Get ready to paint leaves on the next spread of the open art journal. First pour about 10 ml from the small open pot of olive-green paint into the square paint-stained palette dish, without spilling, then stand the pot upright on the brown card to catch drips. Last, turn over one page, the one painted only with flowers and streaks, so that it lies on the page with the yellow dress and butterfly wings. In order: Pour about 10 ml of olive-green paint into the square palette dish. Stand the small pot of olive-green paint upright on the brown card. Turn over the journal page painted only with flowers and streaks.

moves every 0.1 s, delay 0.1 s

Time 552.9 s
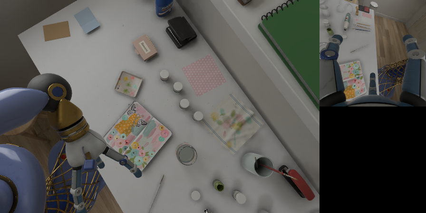C583 R467614216532550420405516472142t500418647i571541647m429541647e397540218

hold
R505503498503501498500t500506500i495497500m505497500
R514507494506502494500t500512500i490494500m510494500
R525512490511503489500t500511500i490494500m510494500
R534518487516504485500t500509499i491495499m509495499
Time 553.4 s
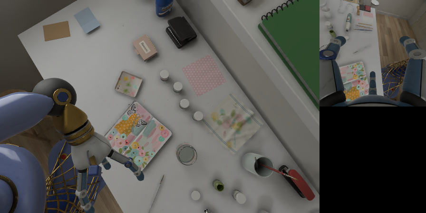C583 R473618214535555424406526477126t500429647i561535647m438535647e398541217

R542522483521505483500t500506500i491495500m509495500
R548525481524506481500t500505500i490495500m510495500
R550526480526508481500t500506500i490494500m510494500
R550526480527509482500t500507500i490494500m510494500
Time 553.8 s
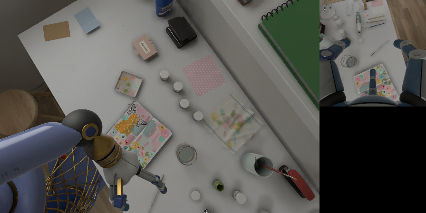C583 R493629207543568440416554500103t500437647i550529647m450529647e405543213

R551527479528509484500t500508500i490494500m510494500
R551527479528510485500t500508500i490494500m510494500
R551526479529511486500t500508500i490494500m510494500
R551526480529511488500t500508500i489494500m510494500
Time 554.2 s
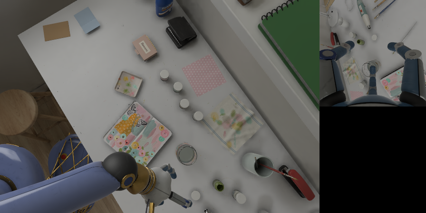C583 R516641199551578463432563538078t500447647i538522647m462522647e417550205

R552526479530512490500t500508500i495498500m505498500
R552526479530513491500t500511500i495497500m505497500
R549524480528512493500t500512500
R543521483526510494500t500501499i497498499m503498499
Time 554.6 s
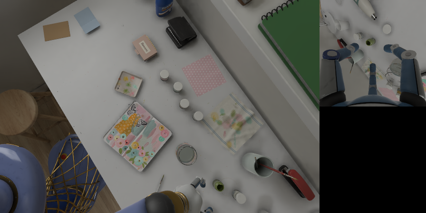C583 R538652191555583487449545573060t500459647i531518647m468518647e431565190

R533517486520508496500t500507498i488493496m512493496
R523512490514505497500t500503500i499500500m501500500
R513507495509503498500t500506500i495497499m505497499
R505503498t500513497i488493495m512493495
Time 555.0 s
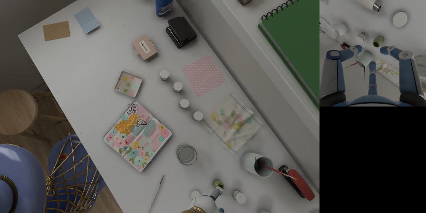C583 R549658187557582500458529586048t500464646i526515646m474515646e438577179

Rt500501501i504502501m496502501
Rt500497501
hold
R500501500
